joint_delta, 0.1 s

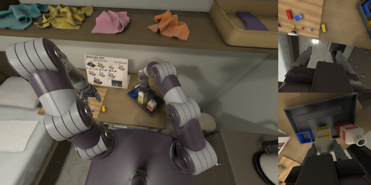R joints -27 58 7 78 1 37 65, 490 33 165, -1 0 -100, -62 -79 0, 55. L joints 32 13 21 117 0 29 -32, 327 358 285, 0 0 -100, 0 -100 0, 82. Torso joints 821. Base. Camera 12 10 904, 55 6 -84, 11 -99 0

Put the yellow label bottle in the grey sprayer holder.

R500525508487503478497490 B500500500
